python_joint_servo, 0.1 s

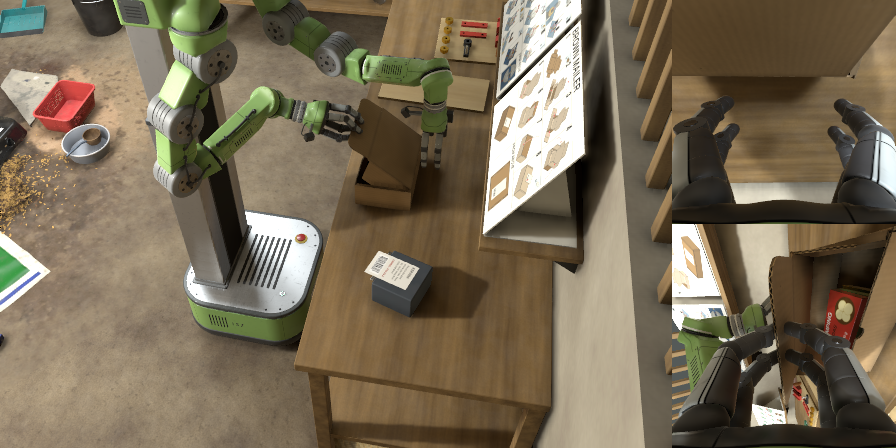R joints -56 -43 20 130 101 70 44, 407 -47 996, 96 10 -28, -28 4 -96, 0, tips 19 -7 146, 18 7 146, -18 7 146, -18 -6 146. L joints -20 29 32 44 132 129 63, 613 9 908, 6 0 -100, 1 100 1, 112, tips 18 64 147, 18 -64 147, -18 -64 147, -18 64 146. Torso joints 720. Base. Camera 728 -1455 2286, -18 63 -76, 97 23 -4
right.servo_j([-0.984, -0.756, 0.343, 2.270, 1.765, 1.221, 0.766])
right.gripper.move(0.000)
right.move_thumb(0.019, -0.007, 0.146)
right.move_index(0.018, 0.007, 0.146)
right.move_middle(-0.018, 0.007, 0.146)
right.move_ring(-0.018, -0.006, 0.146)
left.servo_j([-0.352, 0.510, 0.567, 0.771, 2.308, 2.250, 1.101])
left.gripper.move(0.112)
left.move_thumb(0.018, 0.064, 0.147)
left.move_index(0.018, -0.064, 0.147)
left.move_middle(-0.018, -0.064, 0.147)
left.move_ring(-0.018, 0.064, 0.146)
torso.move(0.720)
base.move(0.000, 0.000, 0.000)

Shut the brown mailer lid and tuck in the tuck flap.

right.servo_j([-0.983, -0.757, 0.342, 2.270, 1.765, 1.218, 0.769])
right.move_thumb(0.019, 0.008, 0.138)
right.move_index(0.018, -0.014, 0.135)
right.move_middle(-0.018, -0.014, 0.134)
right.move_ring(-0.018, 0.015, 0.134)
left.servo_j([-0.367, 0.509, 0.500, 0.785, 2.364, 2.168, 1.171])
left.move_ring(-0.018, 0.064, 0.147)
